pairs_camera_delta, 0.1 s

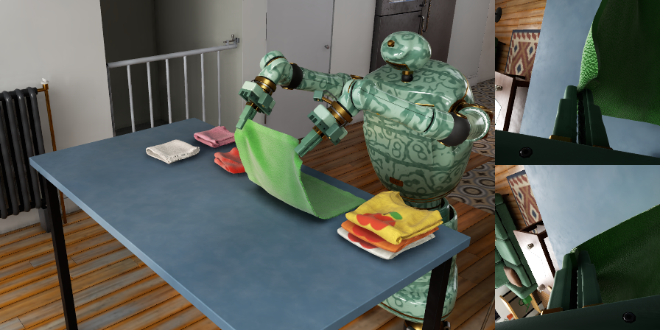R -17 -114 1591, -48 87 -14, 56 43 71, 3. L 140 -38 1423, -71 69 14, 56 43 71, 4. Base. Camera 1553, 0 -92 -40

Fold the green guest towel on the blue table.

R: position x=+17 y=+3 z=+16 rotation rx=-0.7 ry=-0.4 rz=+0.1 grip=-3 | L: position x=+17 y=+3 z=+16 rotation rx=-0.5 ry=-0.2 rz=+0.5 grip=-4 | base forward=+0 left=+0 turn_left=+0.0
